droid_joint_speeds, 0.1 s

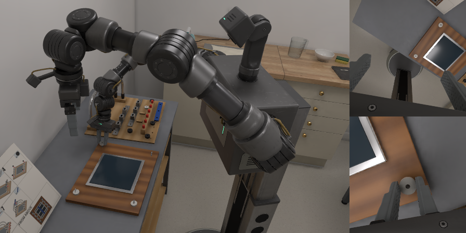R joints 83 48 -115 86 -47 1 -111, 542 -370 53, 11 18 -98, 86 -51 0, 25. L joints 135 -12 -146 48 -82 74 131, 594 98 538, 0 0 -100, 0 -100 0, 110. Torso joints 869. Base. Camera 502 821 1054, -21 -79 -58, -98 21 7

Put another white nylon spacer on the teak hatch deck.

[-0.05, -0.02, 0.00, -0.02, 0.04, -0.02, -0.01, 1.00, 0.00, 0.01, 0.02, 0.01, -0.01, -0.01, 0.00, 0.00, 0.000, 0.000, 0.000, 0.00]
